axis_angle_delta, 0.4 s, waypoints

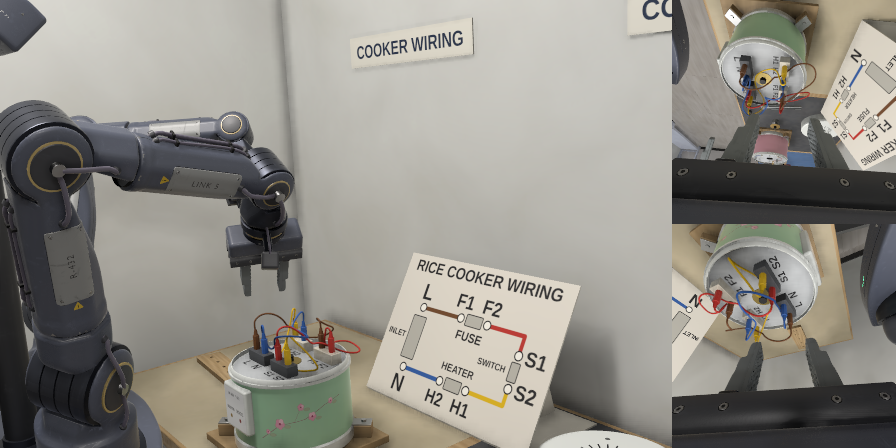R 359 -111 315, 11 55 -83, -98 17 -2, 45. L 446 102 361, 7 -53 -84, 98 17 -3, 51. Base. Camera 17 -1198 606, 40 90 -17, 91 -41 -7

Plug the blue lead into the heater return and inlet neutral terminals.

right position: -0.1 -0.1 0.1; rotation: 0.25 0.73 0.64 0.1
left position: 0.0 0.0 0.0
base: 0.0 0.0 0.0
